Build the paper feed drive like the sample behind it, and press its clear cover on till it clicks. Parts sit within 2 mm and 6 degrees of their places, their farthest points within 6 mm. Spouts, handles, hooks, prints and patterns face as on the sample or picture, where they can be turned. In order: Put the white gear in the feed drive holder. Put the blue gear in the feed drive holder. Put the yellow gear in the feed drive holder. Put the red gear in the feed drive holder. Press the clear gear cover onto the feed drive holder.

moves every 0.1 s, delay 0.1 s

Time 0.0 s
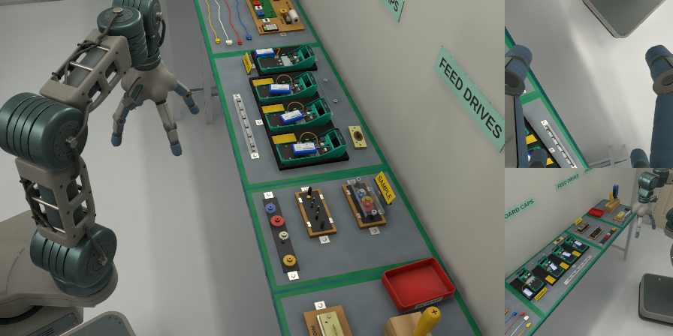C547 R448676447500600500444500583160t500407658i593500658m500593658r407500658e423620381

hold
B500500505
B500500517
B500500534
R499500501 B500500550
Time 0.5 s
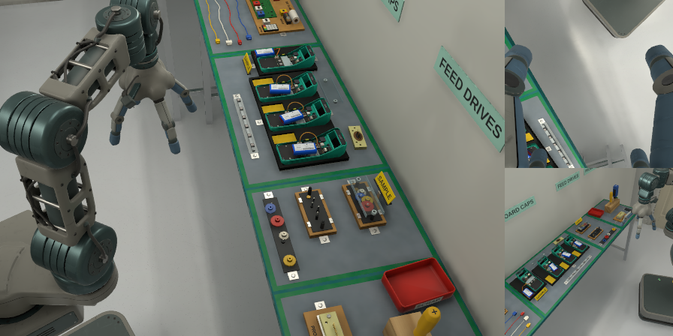C547 R445676451500600500441500580160t500407658i593500658m500593658r407500658e423620383

B500500561
R499499501 B500500568
B500500569
B500500566
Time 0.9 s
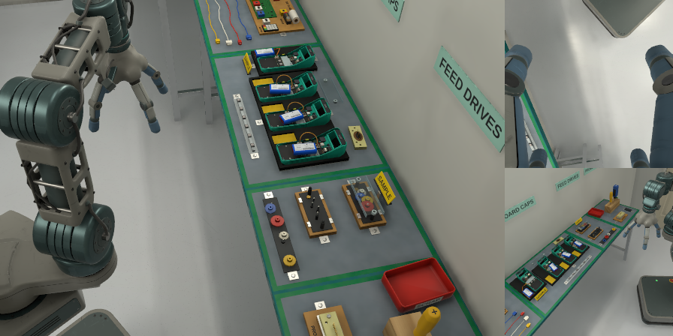C547 R426676465500600500426500567160t500407658i593500658m500593658r407500658e418620394

B500500558
B500500547
B500500533
B500500516
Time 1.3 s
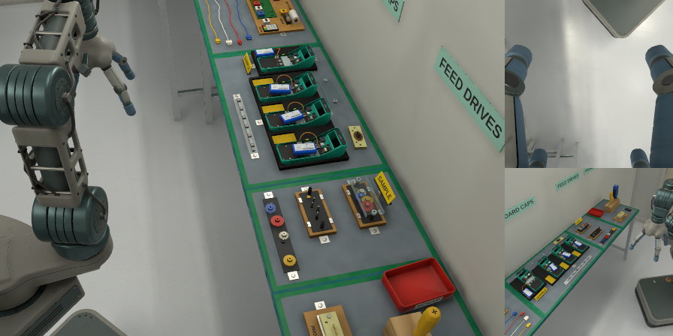C547 R411676473500600500417500556160t500407658i593500658m500593658r407500658e413620402

R501501499 B504500507
R502501499 B513500512
B525501526
R500501503 B537501540
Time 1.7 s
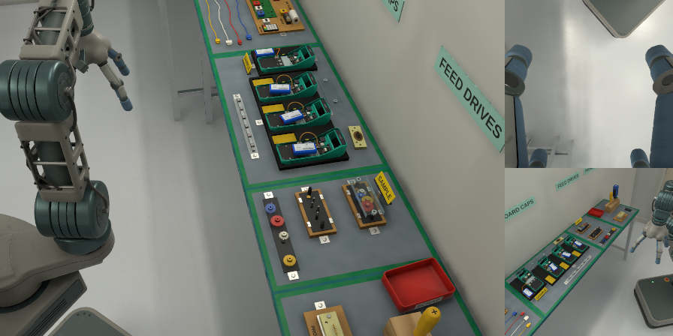C547 R409676479500600500414500552160t500407658i593500658m500593658r407500658e415620408

B546502549
B554503557
B560504564
R499500501 B564504566
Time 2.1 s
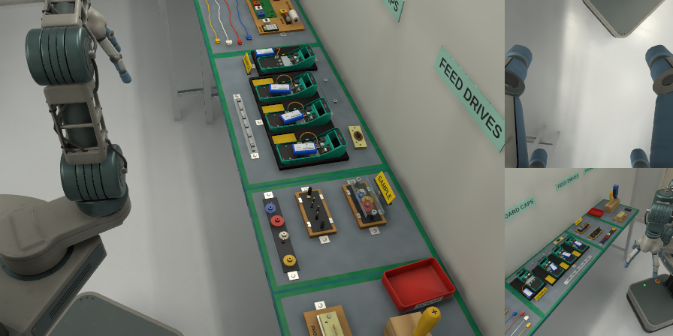C547 R400676505500600500407500536160t500407658i593500658m500593658r407500658e418620436

B564504566
B563504565
B560504562
B555503556
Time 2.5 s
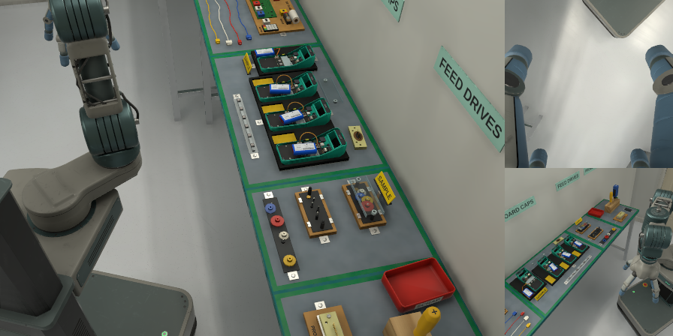C547 R387676530500600500402500519160t500407658i593500658m500593658r407500658e417620462

B547502548
B537502538
B526501528
B515501514
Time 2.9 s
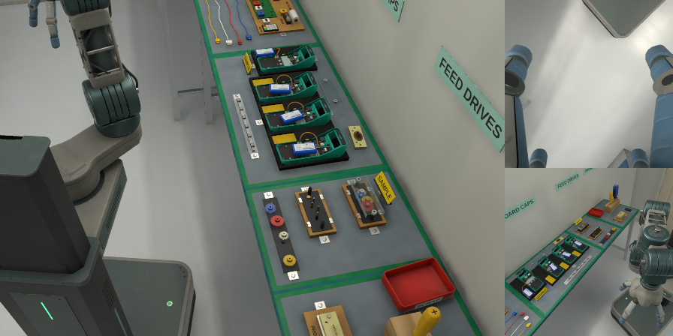C547 R372676549500600500400500505160t500407658i593500658m500593658r407500658e411620490

R502499499 B506501502
B503500492
R501500499 B505500482
B509500471
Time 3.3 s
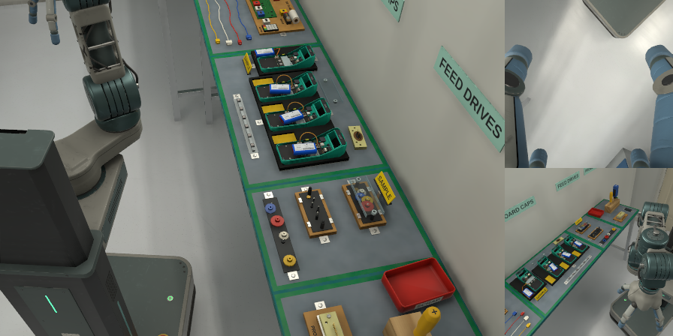C547 R374676551500600500400500506160t500407658i593500658m500593658r407500658e411620491

B512500461
B515500451
R501500500 B518499443
B521499435
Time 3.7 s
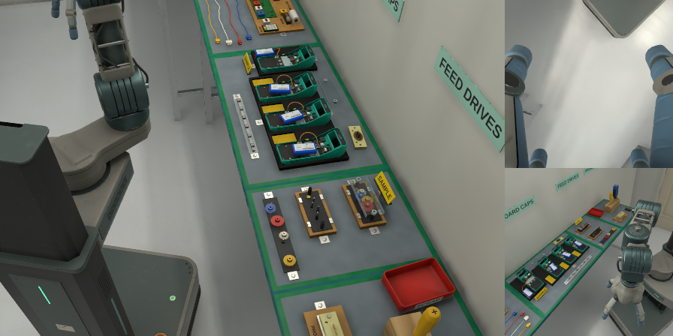C547 R391676559500600500402500520160t500407658i593500658m500593658r407500658e420620494

B523499429
R501501500 B524499424
B525498419
B526498416
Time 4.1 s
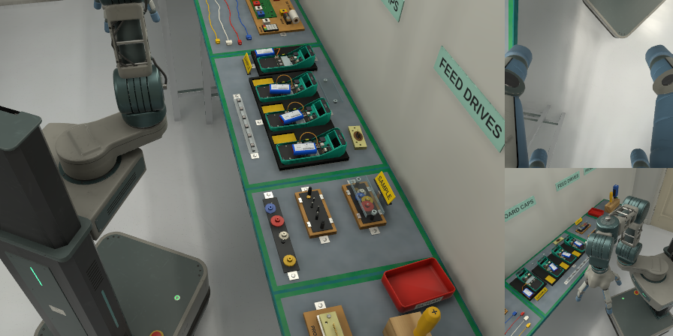C547 R419676566500600500409500541160t500407658i593500658m500593658r407500658e434620496

B527498416
B527498418
B526498419
B524498423
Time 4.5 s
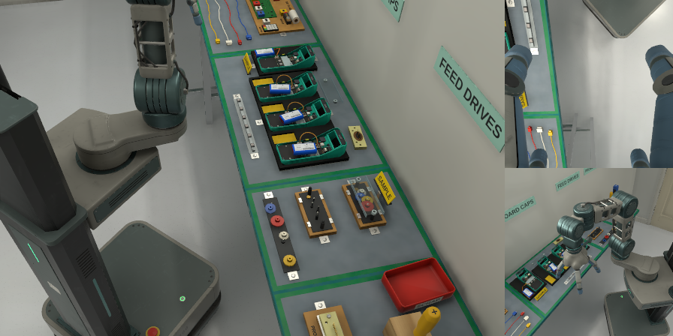C547 R452676566500600500421500561160t500407658i593500658m500593658r407500658e449620495

B523498428
B521498435
B519498442
B516499451
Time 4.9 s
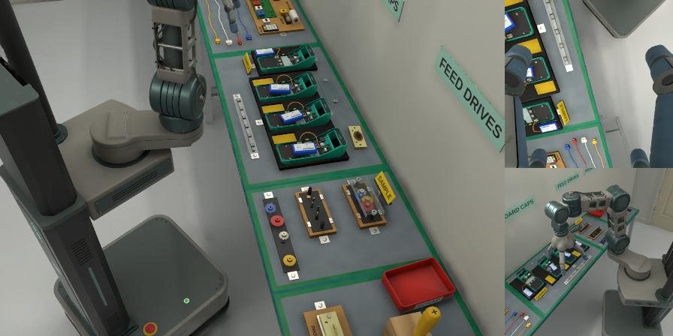C547 R478677560500600500435500576160t500407658i593500658m500593658r407500658e460620491

R499499500 B513499461
B510499470
B507499479
R499499500 B504499490
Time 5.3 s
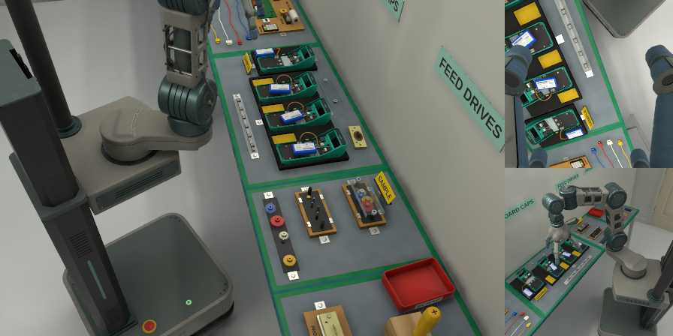C547 R490676555500600500443500582160t500407658i593500658m500593658r407500658e466620488

R499499501
hold
hold
hold
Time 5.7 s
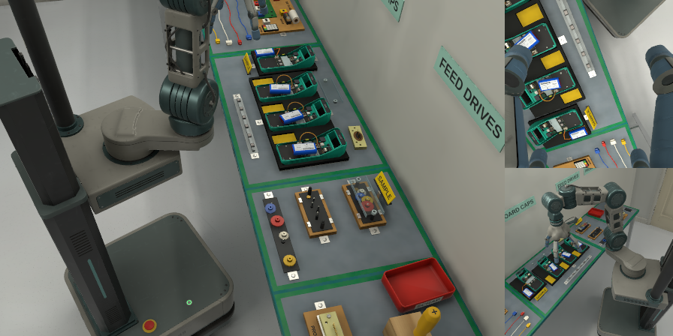C547 R490676555500600500443500582160t500407658i593500658m500593658r407500658e466620488

R500500500 B500500500
Ri506500497r494500497
Ri517500491r483500491
Ri519500490r481500490
Ri521500487r479500487
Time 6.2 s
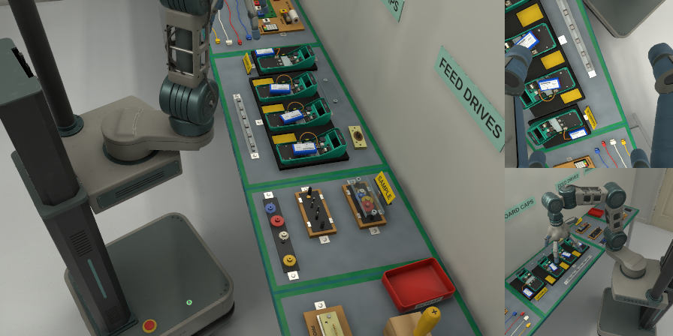C547 R490676555500600500443500582160t500407658i603500653m500593658r397500653e466620488

Ri517500488r483500488
Ri512500490r488500490
hold
hold
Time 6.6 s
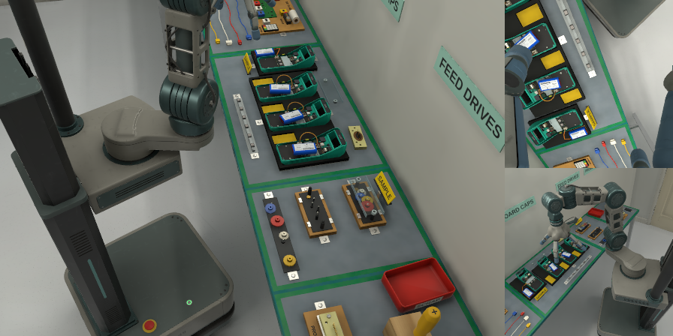C547 R490676555500600500443500582160t500407658i622500640m500593658r378500640e466620488

R501501496500502500500t500507500m500493500
R502503490500505500500t500512500m500488500
R505507479500509500500t500511500m500489500
R507510471500513500500t500511499m500489499
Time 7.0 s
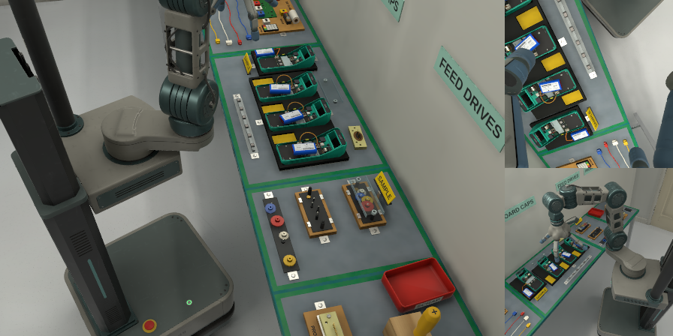C547 R491677552500600500447500585150t500416658i624500638m500585658r376500638e465620484

R509512464500516499500t500511500m500489500
R510513460500518499500t500511500m500489500
R511513458500520500500t500512500m500489500
R511514458500520500500t500511500m500489500
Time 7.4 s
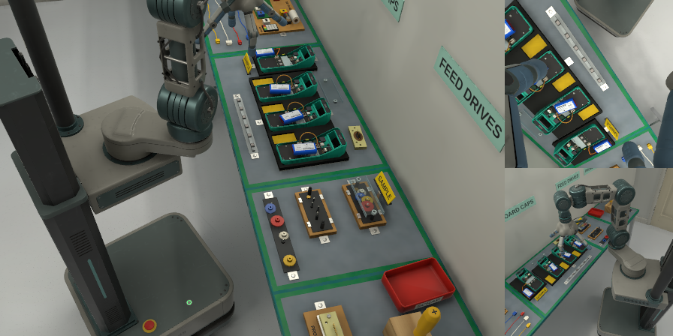C547 R494682539500600500466500594127t500428658i624500638m500574658r376500638e462619474

R510514459499519500500t500511500m500489500
R510514459499519500500t500512500m500489500e490500474
R511514458500520500500t500512500m500489500
R510513457500520500500t500512500m500489500
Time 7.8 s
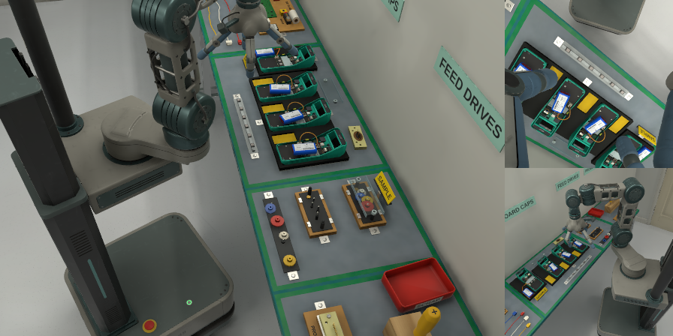C547 R499689520500600500498500600096t500444658i624500638m500559658r376500638e456620460

R510513459500519500500t500512500m500488500
R511514460499519500500t500512500m500488500
R511514458499519500500t500513500m500487500
R511514458500519500500t500513500m500487500
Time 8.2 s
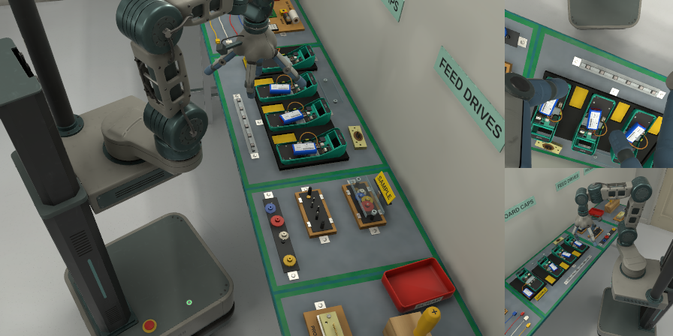C547 R504694502500600500526500597068t500459658i624500638m500546658r376500638e450620453

R510514459500519500500t500513500m500487500
R510514459500520500500t500512500m500487500
R510514459499520500500t500506500m500487500
R510514458499519500500t500502499m500497499
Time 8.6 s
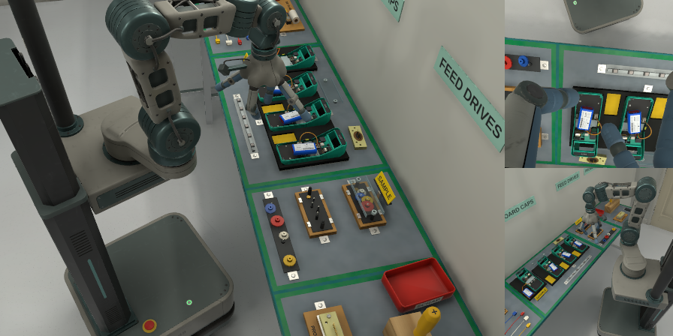C547 R508701484500600501553500585037t500475658i624500638m500531658r376500638e446620451

R510513459499519499500t500512495i499500501m500483493r501500501
R511514459500519499500t500502500i500500499m500496500r500500499
R511514459500519500500t500511495i499500501m500480491r501500501
R510514458499520500500t500521487i495500504m500467478r505500504
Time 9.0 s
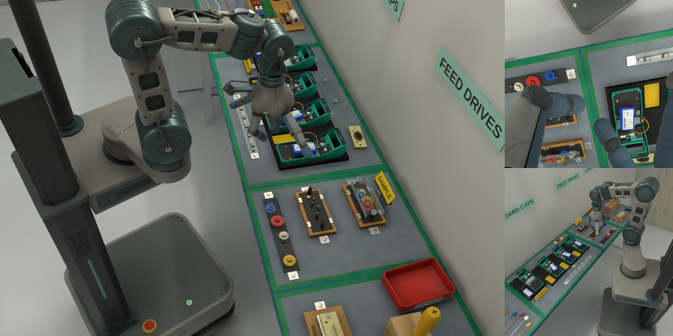C547 R512707467500600501574500567019t500481656i623500639m500519655r377500639e446620450

R511513459499520499500t500496502i501500499m500504503r499500499
R510513459499519499500
R510514458500519500500m500517509
R511514458500520500500
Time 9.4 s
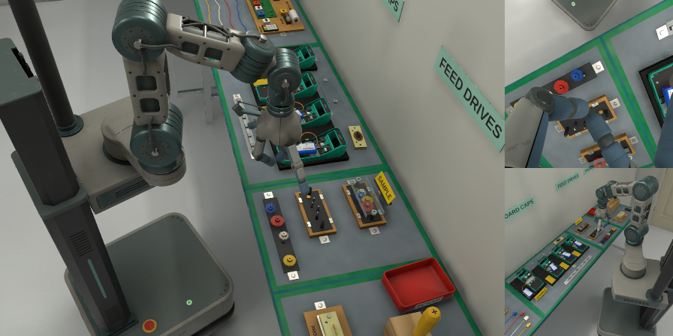C547 R517712449500600500590500544017t500481656i623500639m500517656r377500639e451620449

R511514459499519500500
R510514460499519499500e517504486
R510513463499518499500
R507511467500515500500
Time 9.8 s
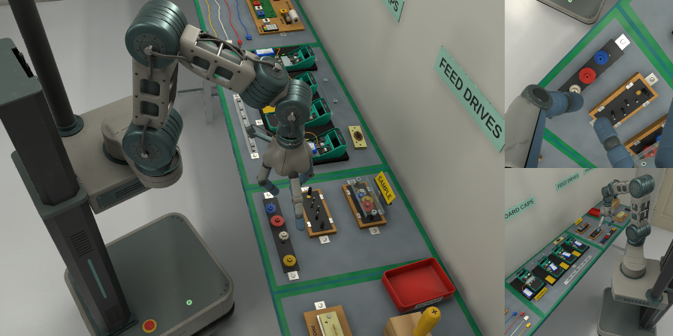C547 R521718432500600500599500516025t500478657i624500638m500522657r376500638e459621443

R506507477499511500500
R504504486499507499500
R502502494
R500501498
